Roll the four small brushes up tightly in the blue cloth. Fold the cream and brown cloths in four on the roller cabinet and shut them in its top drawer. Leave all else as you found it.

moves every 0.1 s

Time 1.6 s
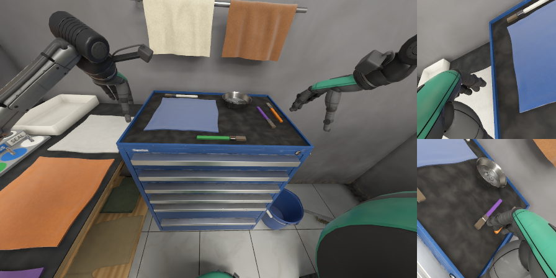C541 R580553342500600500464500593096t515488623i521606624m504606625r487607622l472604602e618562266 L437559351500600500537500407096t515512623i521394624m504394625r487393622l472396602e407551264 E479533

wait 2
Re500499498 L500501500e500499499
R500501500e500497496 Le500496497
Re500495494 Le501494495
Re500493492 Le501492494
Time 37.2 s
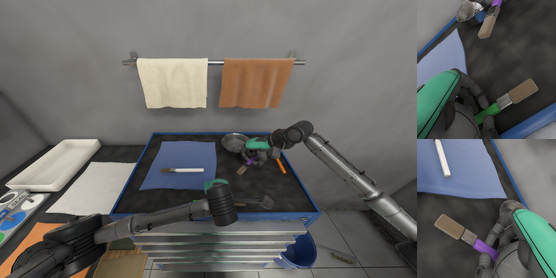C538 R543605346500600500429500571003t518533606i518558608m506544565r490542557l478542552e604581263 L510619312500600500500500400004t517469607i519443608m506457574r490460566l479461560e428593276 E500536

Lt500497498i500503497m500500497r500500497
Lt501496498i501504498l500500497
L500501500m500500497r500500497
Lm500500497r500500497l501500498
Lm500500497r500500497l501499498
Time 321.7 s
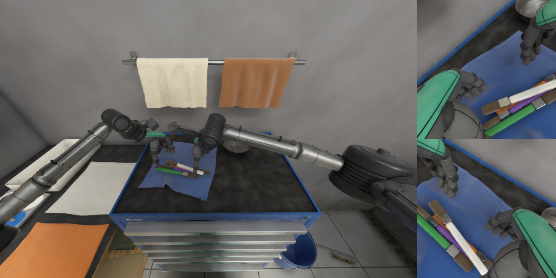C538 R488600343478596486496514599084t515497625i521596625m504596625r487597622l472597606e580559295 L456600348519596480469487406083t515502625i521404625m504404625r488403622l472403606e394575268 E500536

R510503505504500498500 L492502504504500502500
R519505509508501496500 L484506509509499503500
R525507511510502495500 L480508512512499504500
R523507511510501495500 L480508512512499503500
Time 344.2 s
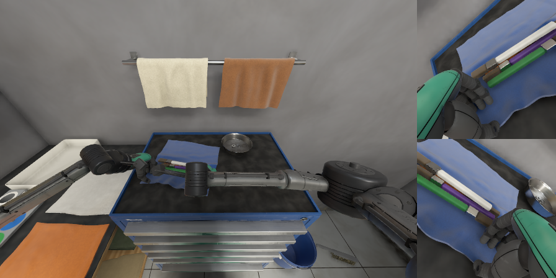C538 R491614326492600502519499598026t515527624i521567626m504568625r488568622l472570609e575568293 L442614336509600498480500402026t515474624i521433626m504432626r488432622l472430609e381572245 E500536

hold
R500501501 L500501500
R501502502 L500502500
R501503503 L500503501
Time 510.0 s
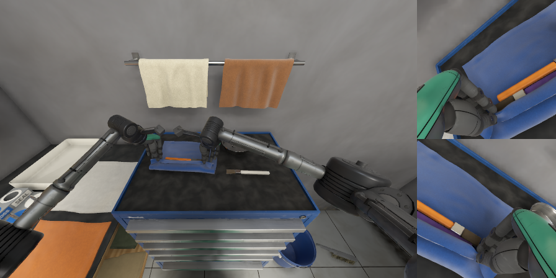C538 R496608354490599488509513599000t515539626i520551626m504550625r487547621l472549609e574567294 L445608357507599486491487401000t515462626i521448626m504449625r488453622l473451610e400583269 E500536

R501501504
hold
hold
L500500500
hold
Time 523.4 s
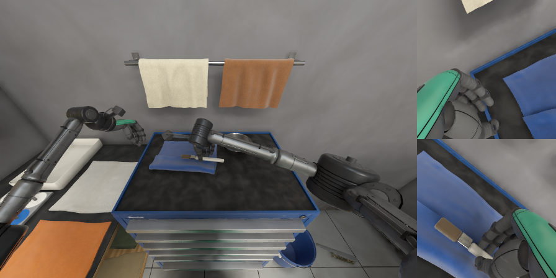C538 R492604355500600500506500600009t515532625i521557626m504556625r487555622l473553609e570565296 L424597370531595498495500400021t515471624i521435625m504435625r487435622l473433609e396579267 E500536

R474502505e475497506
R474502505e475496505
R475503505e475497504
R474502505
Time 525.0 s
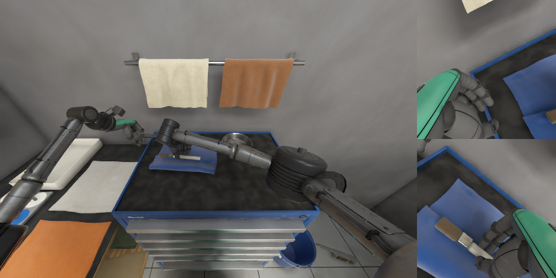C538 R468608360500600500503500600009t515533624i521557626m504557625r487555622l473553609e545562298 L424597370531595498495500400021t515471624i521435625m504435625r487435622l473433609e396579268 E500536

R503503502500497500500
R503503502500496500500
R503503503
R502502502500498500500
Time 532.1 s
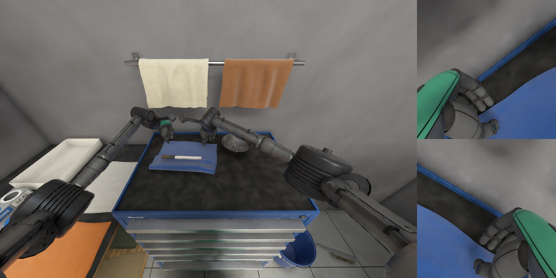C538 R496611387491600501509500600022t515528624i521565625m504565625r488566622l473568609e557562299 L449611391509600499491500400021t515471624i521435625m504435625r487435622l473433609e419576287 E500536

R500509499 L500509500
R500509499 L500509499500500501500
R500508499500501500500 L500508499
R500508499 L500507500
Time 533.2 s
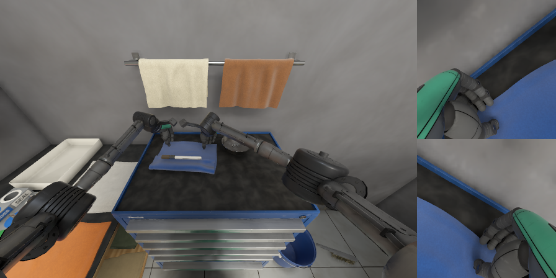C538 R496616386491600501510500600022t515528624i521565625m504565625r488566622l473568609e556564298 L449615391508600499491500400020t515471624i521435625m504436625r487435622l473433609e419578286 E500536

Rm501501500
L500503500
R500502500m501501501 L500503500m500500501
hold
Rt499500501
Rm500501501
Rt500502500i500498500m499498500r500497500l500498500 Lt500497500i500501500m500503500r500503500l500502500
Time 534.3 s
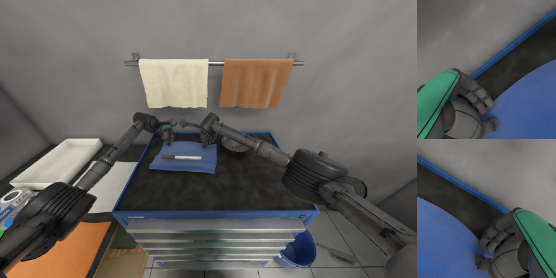C538 R496616387491600501510500600011t515534624i521561625m504560625r488561622l473562609e556564299 L449616391508600500491501400012t515467624i521439625m504441625r487441622l473437609e419578287 E500536

Rt500504500i500495500r500495500l500495500 Li500504501m500504501r500506500l500504500
Rt500504500i500495500m500496500r500495500l500495500 Lt500495500i500504501m500504501r500506500l500504500
Rt500505500i500495500m500496501r500495500l500495500 Lt500495500i500505500m500504500r500506500l500504500
Rt500505500i500494500m500496501r500495500l500495500 Lt500494500i500507500m500505500r500506500l500504500
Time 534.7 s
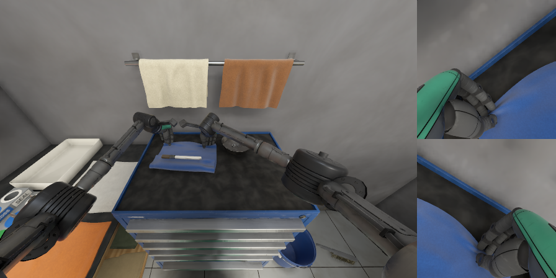C538 R496616387491600501510500600002t515538625i521555626m504555625r488555622l472556609e556564299 L449616391508600500491501400003t515463625i521444626m504447625r487449622l473443609e419578287 E500536

Rt500506499i500494499m500496500r500494500l500495500 Lt500493499i500506499m500505500l500504500
R501504501t500508499i500493498m500495500r500494500l500495500 Lt500495500i500507499m500505500l500504500
Rt500504499m500494500l500496500 Lt501491497m500502499l500506500
Rt500505498i500497499m500499499 Lt502482494i499510497m500504498
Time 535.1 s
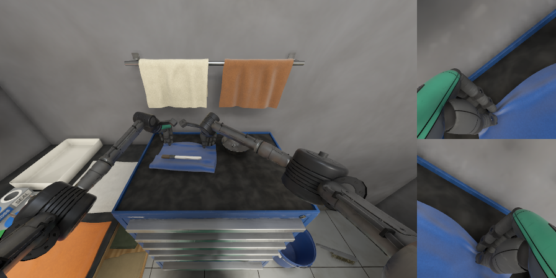C538 R496616387491600501509500600000t515538626i522552626m504551626r488548622l472550609e556564299 L449616391508600500491501400000t515463626i521447626m504449626r487453622l472448609e419578287 E500536

R501504500t501514495i499493498m500497498 Lt503474489i499514494m501507496
Rt502523492i498489496m501496497 Lt503472489i499515494
R501503500t503528489i498486494m501494497
Li497514494
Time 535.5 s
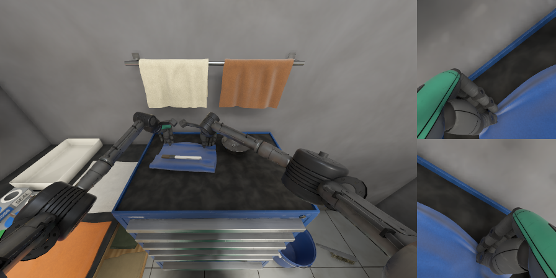C538 R496616387491600501510500600000t515539625i521551626m504551625r488547622l472549609e556564299 L449616391508600500491501400000t515461626i524449626m504448626r487453622l472451609e420578287 E500536

hold
L499504500
hold
R501504501500500499500 L499504500
hold
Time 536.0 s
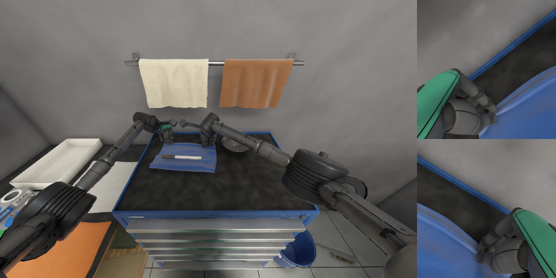C538 R496616387491600501509499600000t515539625i521552626m504551625r488547622l472549609e556564299 L449616391508600500491501400000t515461625i521448626m504448626r487453622l472451609e419578287 E500536

hold
R501503501 Li498515494
hold
L499505500
R501504501
hold
L499504500
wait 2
R501500500499500500500 L499501499499500500500
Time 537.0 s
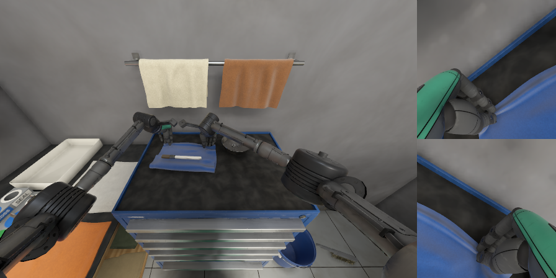C538 R496616387491600501509499600000t515539625i521552626m504551625r488547622l472549609e556564299 L449616391508600500491501400000t515460625i520448626m504448626r487453622l472451609e419578287 E500536

R501497499 L499497498
R501494498 L499494497
R501491497 L499490496
R500489495 L499488495
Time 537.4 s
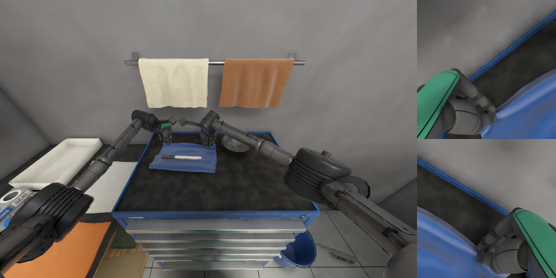C538 R496613385491600501509500600000t515540625i521552626m504551625r488547622l472549609e557563298 L449613389508600499491500400000t515460625i520448626m504448626r487453622l472451609e418578285 E500536

R500489493499500500500 L499487493
R500489493 L499488493499500500500
R500489493 L499488493
R500490493 L499488493
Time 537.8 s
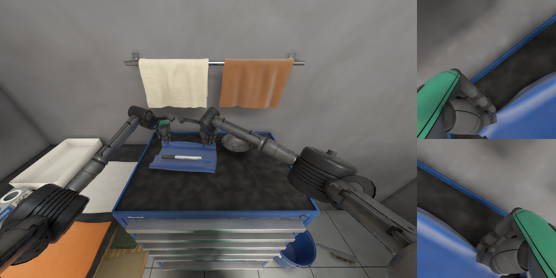C538 R496609382491600500509501600000t515540625i521552626m504551625r488547622l472549609e559563299 L448608387508600498491499400000t515460625i520448626m504448626r487453622l472451609e416578285 E500536

R500490493 L499488492
R500489492 L499488492
R500489492 L499488491
R499489492 L499489491
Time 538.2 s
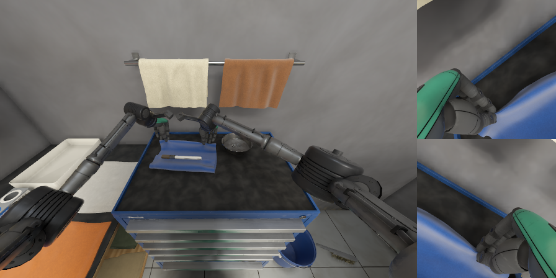C538 R496604380491600500509501600000t515540625i521552626m504551625r488547622l472549609e562562299 L448603383508600498491499400000t515460625i520448626m504448626r487453622l472451609e414578284 E500536

R499490492 L499489491
R499491491 L498490490
R500492490 L499491489
R500492489 L499492488
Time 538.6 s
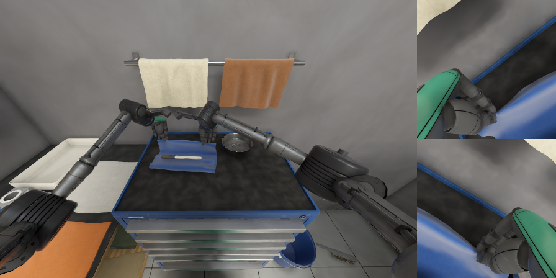C538 R495601376491600500509501600000t515540625i521552626m504551625r488547622l472549609e564562298 L448600379508600499491499400000t515460625i520448626m504448626r487453622l472451609e411578282 E500536

R500493488 L499492488
R499494488 L498493487
R499494488e507497500 L498494487
R499495488 L498495487
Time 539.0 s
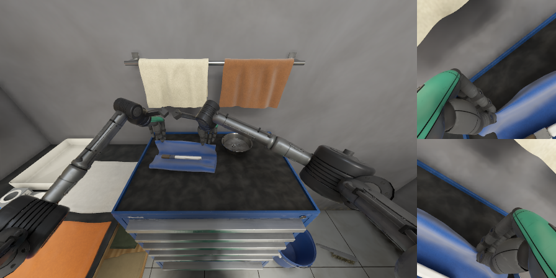C538 R495598371491600500509501600000t515540625i521552626m504551625r488547622l472549609e566561298 L447597374508600499491499400000t515460625i520448626m504448626r487453622l472451609e408579279 E500536

R499496488 L499495487m500508496
R500497488 L499495487
R500496488 L498497486
R499497487 L498497486
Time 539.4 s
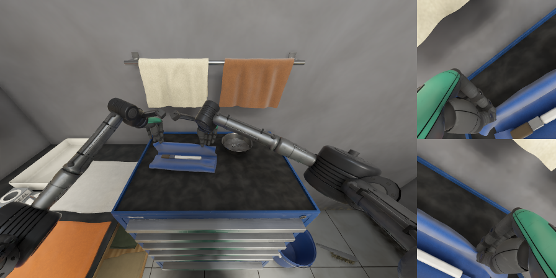C538 R494597366491600500509501600000t515540625i521552626m504551625r488547622l472549609e569561298 L447595369508600499491499400000t516458625i519450625m503447626r487453622l472451609e405580276 E500536

R499497487 L499497487
R499498488 L499498488
R500499489 L499499489
R499500490 L499500489
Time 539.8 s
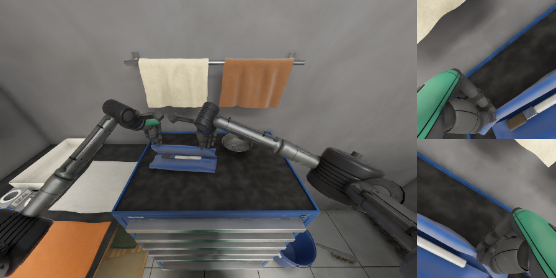C538 R494596362491600500509501600000t515540625i521552626m504551625r488547622l472549609e570562297 L446595364508600498491499400000t515458625i519449626m503447626r487453622l472451609e403581273 E500536

R499500490 L498500489
R499500490 L498500489
R499500490 L499501490
R499501491 L499501490
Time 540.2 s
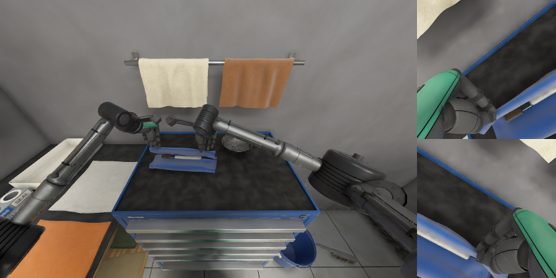C538 R493596358491600500509501600000t515540625i521552626m504551625r488547622l472549609e571563297 L446595360508600499491499400000t515458625i519449626m503447626r487453622l472451609e401582270 E500536

R500502491 L499503490
R500503491 L499504490
R500504491 L499505491
R499505492 L499505491
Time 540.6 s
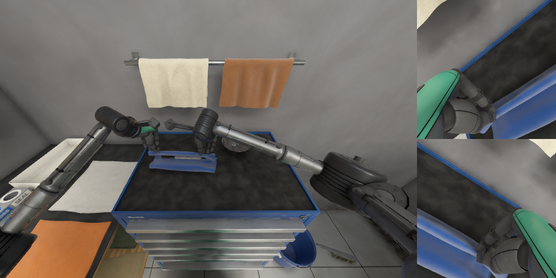C538 R493598354492600500509501600000t515540625i521552626m504551625r488547622l472549609e572564296 L445597356508600498491499400000t515458625i519449626m503447626r487453622l472451609e399582266 E500536

R499506492 L499506492
R499506492 L499507492
R500506493 L499507492
R500506493 L499507492
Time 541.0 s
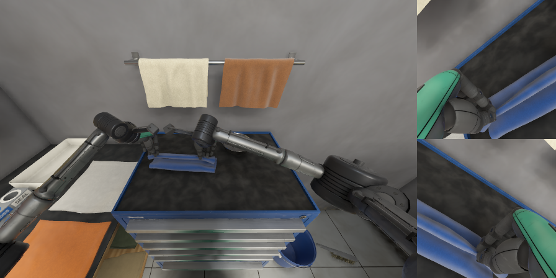C538 R493600351492600500509501600000t515540625i521552626m504551625r488547622l472549609e573566295 L445599353508600498491499400000t515458625i519449626m503447626r487453622l472451609e397583263 E500536

R500506494 L499507493
R500505496
hold
L500500500
hold
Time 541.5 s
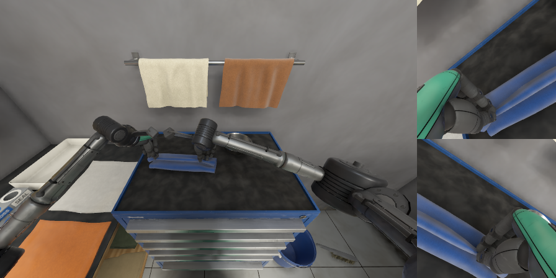C538 R493602350492600500509501600000t515540625i521552626m504551625r488547622l472549609e573567294 L445601351508600498491499400000t515458625i519449626m503447626r487453622l472451609e396584261 E500536

hold
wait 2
R500499497e502497500 L499499497e496497497
R500498494 L499499495
R500498493 L499499493
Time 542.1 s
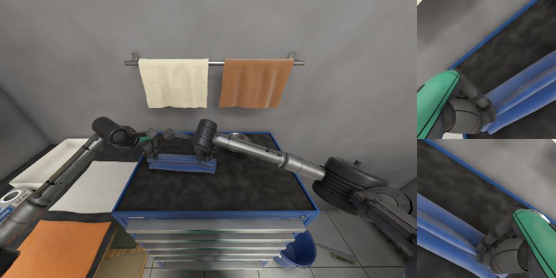C538 R493602349492600500509501600000t515540625i521552626m504551625r488547622l472549609e574567294 L445601350508600498491499400000t515458625i519449626m503447626r487453622l472451609e395583260 E500536

R500499492 L500499492500500499500
R500499493 L499498493
R499498493 L499499493
R499498493500500501500 L499499493
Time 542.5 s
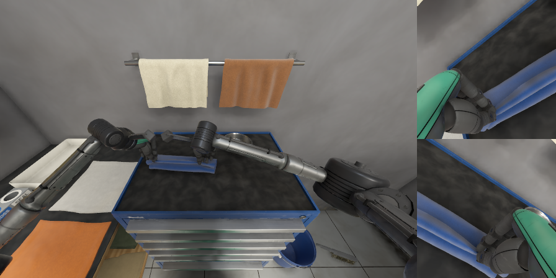C538 R492601346492600500509501600000t515540625i521552626m504551625r488547622l472549609e574567294 L445601347509600498491499400000t515458625i519449626m503447626r487453622l472451609e394583258 E500536

R499499493 L499499493
R500499493 L499498493
R500498492 L500499493
R500498492 L500499493
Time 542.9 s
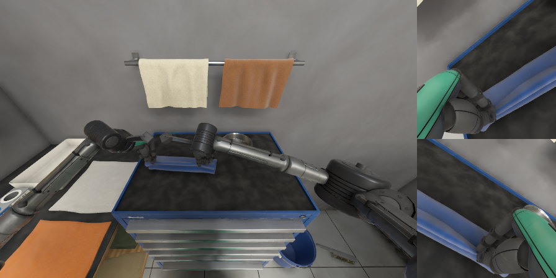C538 R492601343491600500509501600000t515540625i521552626m504551625r488547622l472549609e575568294 L445601344509600498491499400000t515458625i519449626m503447626r487453622l472451609e392583256 E500536

R499499493 L500499493501500500500
R499499493 L499498493
R499499493501500500500 L499499493
R499498492 L499498493
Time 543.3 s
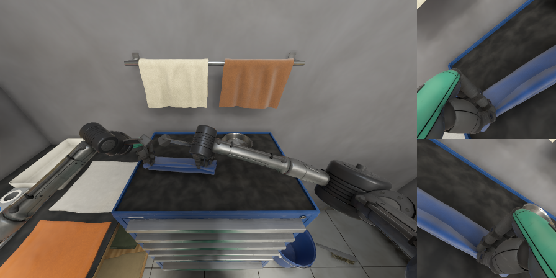C538 R492601340491600501509500600000t515540625i521552626m504551625r488547622l472549609e575568293 L444600342509600500491500400000t515458625i519449626m503447626r487453622l472451609e391583254 E500536

R500499493 L500499493
R500499496 L500499495
hold
hold
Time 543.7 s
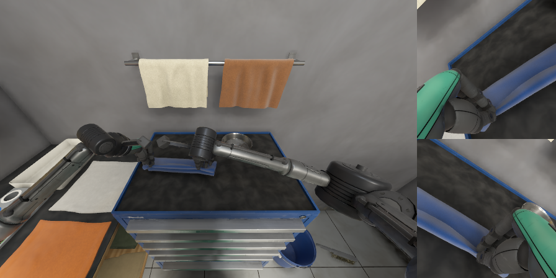C538 R491600339491600501509500600000t515540625i521552626m504551625r488547622l472549609e575569293 L444600340509600499491500400000t515458625i519449626m503447626r487453622l472451609e390582252 E500536

hold
hold
R500499499
hold
hold
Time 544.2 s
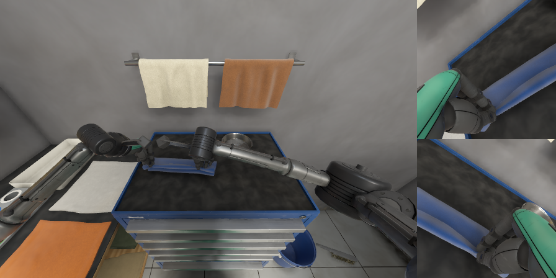C538 R491600339491600501509500600000t515540625i521552626m504551625r488547622l472549609e575569293 L444600340509600499491500400000t515458625i519449626m503447626r487453622l472451609e390582252 E500536

R500500500
hold
hold
hold
hold
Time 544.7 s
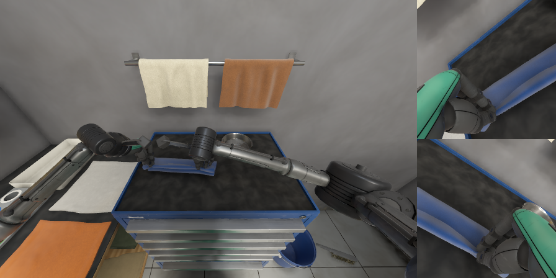C538 R491600339491600501509500600000t515540625i521552626m504551625r488547622l472549609e575569293 L444600340509600499491500400000t515458625i519449626m503447626r487453622l472451609e390582252 E500536

hold
hold
hold
hold
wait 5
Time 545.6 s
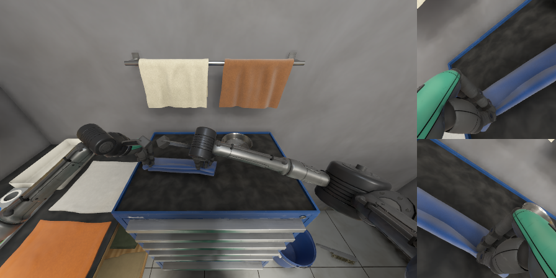C538 R491600339491600501509500600000t515540625i521552626m504551625r488547622l472549609e575569293 L444600340509600499491500400000t515458625i519449626m503447626r487453622l472451609e390582252 E500536

hold
R500499497 L500499497
R500498495 L499498495
R500497493 L499497493
R500497493 L499497493
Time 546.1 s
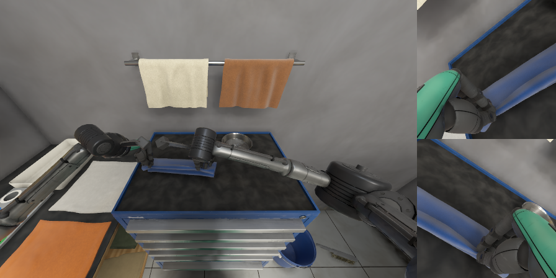C538 R491600337491600501509500600000t515540625i521552626m504551625r488547622l472549609e575569293 L444599338509600499491500400000t515458625i519449626m503447626r487453622l472451609e389582251 E500536

R499497493 L500497493
R499497493499500499500 L500497493
R500497494 L499497493
R500497494e501496502 L499497494
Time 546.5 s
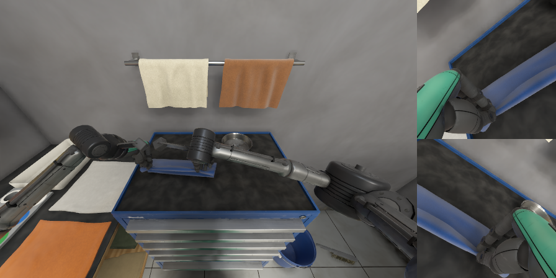C538 R491599334492600500509500600000t515540625i521552626m504551625r488547622l472549609e575569293 L444598336509600499491500400000t515458625i519449626m503447626r487453622l472451609e388581249 E500536

R499497493 L499497494499500500500
R499497493 L500497493
R500498493 L499497493
R500498493 L499497493
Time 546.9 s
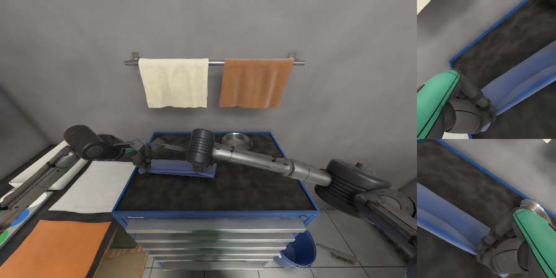C538 R491597332492600500509500600000t515540625i521552626m504551625r488547622l472549609e575568294 L444597333509600499491500400000t515458625i519449626m503447626r487453622l472451609e387580248 E500536

R500498493 L499497493
R499497494 L499497494
R500498496 L499498496
hold
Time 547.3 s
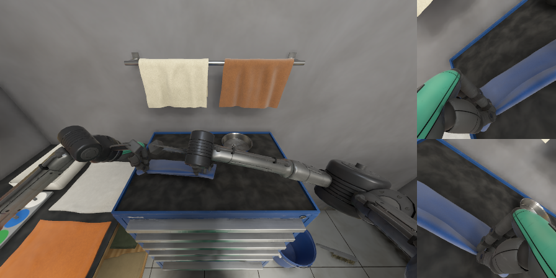C538 R490597330492600500509500600000t515540625i521552626m504551625r488547622l472549609e575568294 L443596331509600499491500400000t515458625i519449626m503447626r487453622l472451609e386580246 E500536

hold
hold
hold
hold
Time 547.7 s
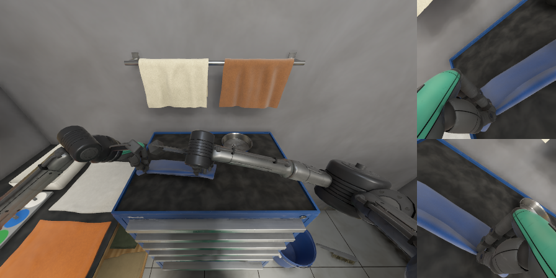C538 R491597329492600500509500600000t515540625i521552626m504551625r488547622l472549609e575568294 L443596331509600499491499400000t515458625i519449626m503447626r487453622l472451609e386579246 E500536

hold
R500504499 L500504499
R500508498 L500508499
R500510498 L500511498
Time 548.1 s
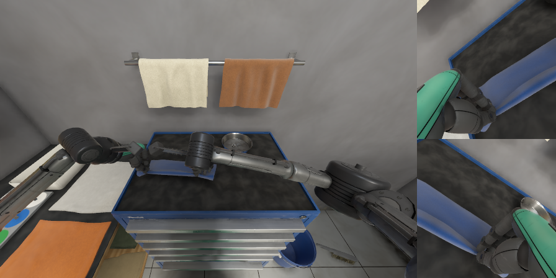C538 R490598329492600500509501600000t515540625i521552626m504551625r488547622l472549609e575569293 L443598330509600498491499400000t515458625i519449626m503447626r487453622l472451609e386580246 E500536

R500510498 L500510498
R500510498 L500510498
R500510498 L500510498
R500510498 L500511499
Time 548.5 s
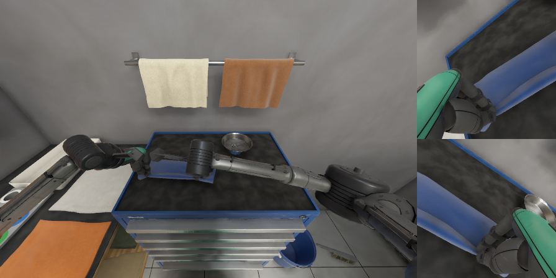C538 R490602328492600500509500600000t515540625i521552626m504551625r488547622l472549609e575570292 L443602330509600498491499400000t515458625i519449626m503447626r487453622l472451609e386581243 E500536

R501510499 L500511499501500501500
R501510499 L500511499
R500510500 L500510499
R500510500 L500510500
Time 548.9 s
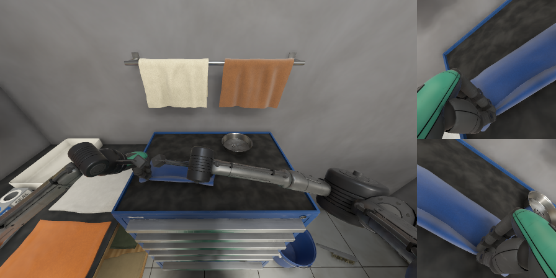C538 R490607328492600500509500600000t515540625i521552626m504551625r488547622l472549609e576572291 L443606330508600499490500400000t515458625i519449626m503447626r487453622l472451609e386581241 E500536

R500510501 L500510501
R501509501 L500510501
R500508501 L500509501
R500507502 L501508502
